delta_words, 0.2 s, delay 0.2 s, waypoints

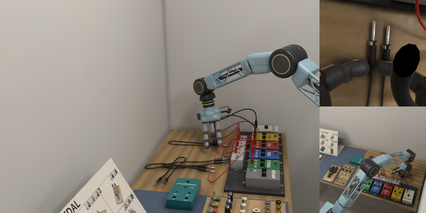R 238 708 1844, 17 97 -17, -22 -13 -97, 10, tips 0 -18 157, 30 125 157, 0 16 161, -30 125 157. Base. Camera 722, -1 27 96, 100 5 0

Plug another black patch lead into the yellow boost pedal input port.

R down 2 tipaway 0 open 1t500500500i500501500m500500499r500499501 B499500500
